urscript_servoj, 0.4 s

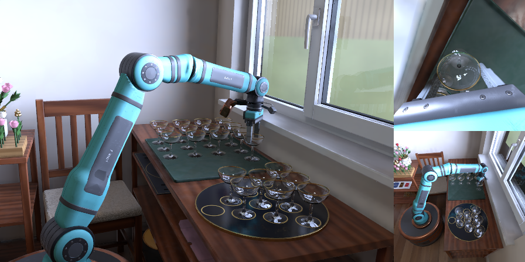R joints -53 23 80 0 77 -116, 552 655 864, 0 0 -100, -18 -98 0, 86. Base. Camera 743 -934 1295, -26 93 -25, 96 28 3
servoj([-0.9278, 0.3953, 1.4014, -0.0007, 1.3404, -2.0333])
rq_move(55)
set_base([0.000, 0.000, 0.0000])

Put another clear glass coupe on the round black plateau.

servoj([-0.9194, 0.3770, 1.3941, -0.0002, 1.3676, -2.0287])
rq_move(65)
set_base([0.000, 0.000, 0.0003])
